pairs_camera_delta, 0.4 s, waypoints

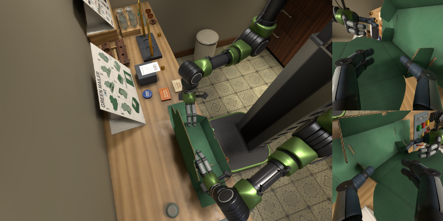R 111 46 776, 8 95 29, 3 29 -96, 60, tips 0 -40 145, 12 38 147, -12 38 147. L 131 210 709, -36 -57 74, 18 73 66, 57, tips 0 37 145, 12 -38 147, -12 -38 147. Base. Camera 1619, -4 -47 -88

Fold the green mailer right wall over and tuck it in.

R: position x=-29 y=-87 z=+71 rotation rx=-1.4 ry=-4.1 rz=-8.2 grip=+1 thumb thumb_x=+0 thumb_y=-1 thumb_z=+0 index index_x=+0 index_y=+0 index_z=+1 middle middle_x=+0 middle_y=+0 middle_z=+1 | L: position x=+0 y=+4 z=+7 rotation rx=+0.6 ry=+0.0 rz=+0.0 grip=+26 thumb thumb_x=+0 thumb_y=+25 thumb_z=-2 index index_x=+0 index_y=-1 index_z=+0 middle middle_x=+0 middle_y=-1 middle_z=+0 | base forward=+0 left=+0 turn_left=+0.0
